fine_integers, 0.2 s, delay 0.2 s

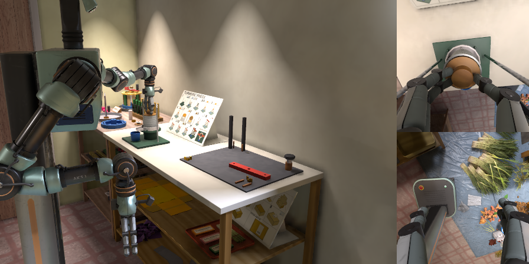R 185 -261 825, 0 -6 -100, 1 -100 6, 126, tips 0 -75 146, 12 74 147, -12 74 147. L 384 775 1007, -2 0 -100, 18 -98 -1, 36, tips 0 27 145, 12 -26 146, -12 -26 147. Base. Camera 151 -1210 1426, 25 93 -27, 97 -26 1
18499,-26064,82496,30800,151,39,12610,0,-7494,14556,1152,7367,14672,-1151,7367,14672,38446,77462,100699,-31234,-2904,298,3634,0,2747,14547,1152,-2602,14648,-1152,-2593,14674,0,0,0

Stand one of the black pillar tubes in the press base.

18504,-26043,82500,30805,150,37,12610,0,-7487,14559,1152,7360,14675,-1152,7360,14675,38531,77499,100919,-31236,-2901,298,4190,0,2924,14553,1151,-2912,14655,-1151,-2907,14681,1,-6,2
